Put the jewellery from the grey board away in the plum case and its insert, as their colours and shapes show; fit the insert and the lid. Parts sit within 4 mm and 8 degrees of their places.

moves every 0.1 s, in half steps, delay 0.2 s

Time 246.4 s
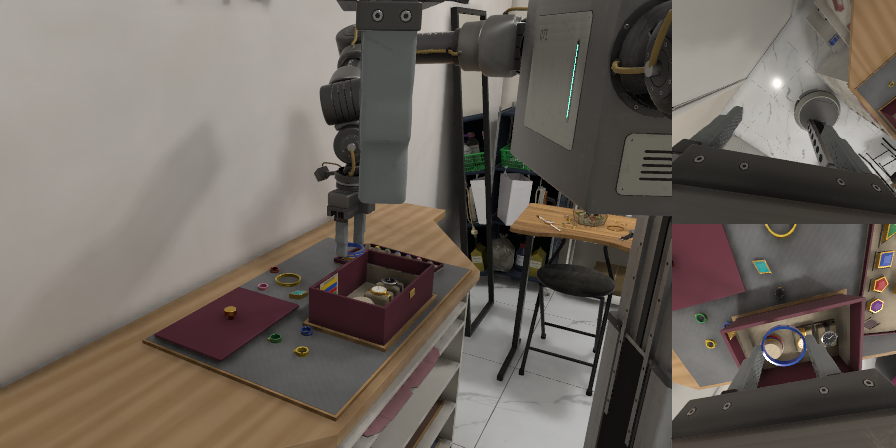C518 R512604508500600500551500586057e516507566 L508517326500600500504500600110e571436322

R514572465
R508550488
R501522497
hold
R500500500
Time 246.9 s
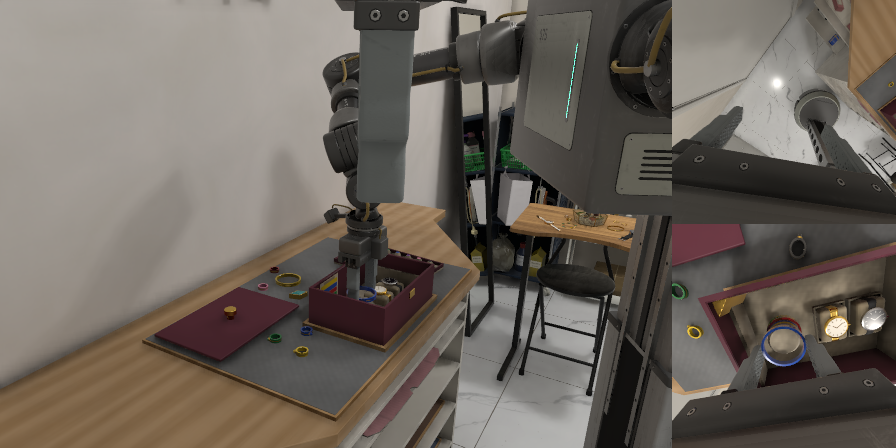C518 R516620496500600500551500586057e510524549 L508517326500600500504500600110e571436322

hold
hold
hold
R501512502
R500524500
R500528500
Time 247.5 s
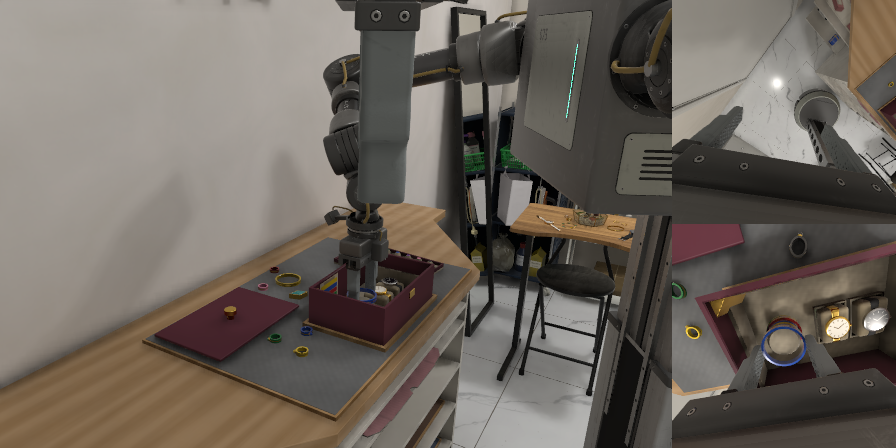C518 R516620495500600500551500586057e510524549 L508517326500600500504500600110e571436322

R500524500
R500518500
R500514500
R500510500
R500508500
